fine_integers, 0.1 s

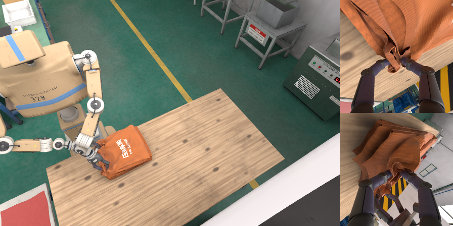R 364 99 896, 36 80 -48, -38 59 71, 18, tips 0 -17 146, 0 17 146. L 515 103 898, 35 19 -92, 35 88 32, 19, tips 0 18 146, 0 -17 146. Base. Camera 1076 265 2178, -49 26 -83, 46 89 1
36396,9905,89608,-2377,23190,12029,1797,0,-1749,14593,0,1707,14621,51464,10262,89824,5813,27422,3778,1891,0,1849,14587,0,-1702,14606,0,0,0

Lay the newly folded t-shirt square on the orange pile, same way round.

35731,9221,89452,-2802,23274,11663,3491,0,-2563,14590,0,2556,14621,51599,9211,89837,5649,27412,2942,3475,0,2565,14584,0,-2536,14687,0,-16,0
